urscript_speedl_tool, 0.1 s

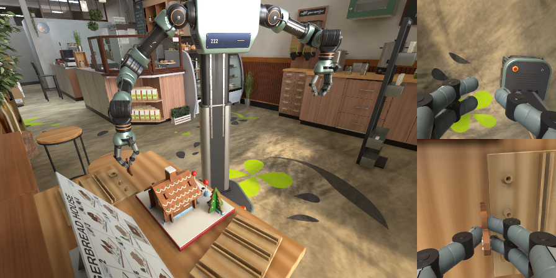R -357 445 744, -6 100 -5, -73 -8 -68, 1, tips 0 -11 145, 12 7 147, -12 8 146. L 526 214 977, 0 100 0, -96 0 -27, 17, tips 0 18 146, 12 -17 147, -12 -17 146. Base. Camera 546, -1 42 91, 100 2 0

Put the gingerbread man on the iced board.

speedl(in_tool([0.169, -0.154, -0.017, 0.00, 0.00, 0.00]), a=5) # right
rq_move(255) # right
set_thumb([0.000, 0.000, 0.000]) # right
set_index([0.000, 0.000, 0.000]) # right
set_middle([0.000, 0.000, 0.000]) # right
speedl(in_tool([0.000, 0.000, 0.000, 0.00, 0.00, 0.00]), a=5) # left
rq_move(218) # left
set_thumb([0.000, 0.000, 0.000]) # left
set_index([0.000, 0.000, 0.000]) # left
set_middle([0.000, 0.000, 0.000]) # left
set_base([0.000, 0.000, 0.00])
